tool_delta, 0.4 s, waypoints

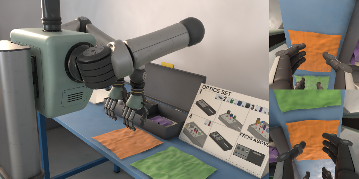R 20 531 1160, 0 100 -1, -78 -1 -63, 47, tips 0 -33 145, 23 32 147, 0 32 147, -23 31 147. L -70 532 1275, 0 100 -1, 78 1 63, 47, tips 0 34 145, 23 -32 147, 0 -31 146, -23 -32 147. Base. Camera 647, 1 30 95, 100 -2 0

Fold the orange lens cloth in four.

R500495595500500500501t500500500i500500500m500500500r500500500 L499504596t500500500i500500500m500500500r500500500 B500500500
